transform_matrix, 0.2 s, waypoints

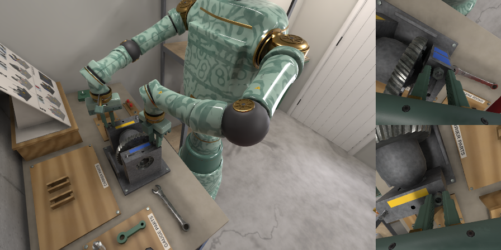R 500 -84 993, 0 1 -100, 99 -13 0, 16. L 385 85 988, 0 -1 -100, -28 96 0, 27. Base. Camera 588 489 1501, -48 -55 -68, -81 57 11
right matrix: 0.131 0.991 -0.004 0.500 0.991 -0.131 0.008 -0.084 0.007 -0.005 -1.000 0.993; gripper: 0.016
left matrix: -0.960 -0.281 -0.001 0.385 -0.281 0.960 -0.005 0.085 0.003 -0.005 -1.000 0.988; gripper: 0.027
base: 0.000 0.000 0.000

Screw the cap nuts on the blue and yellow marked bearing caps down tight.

right matrix: 0.131 0.991 -0.004 0.500 0.991 -0.131 0.007 -0.085 0.006 -0.005 -1.000 0.988; gripper: 0.000
left matrix: -0.960 -0.281 -0.001 0.385 -0.281 0.960 -0.005 0.085 0.002 -0.005 -1.000 0.988
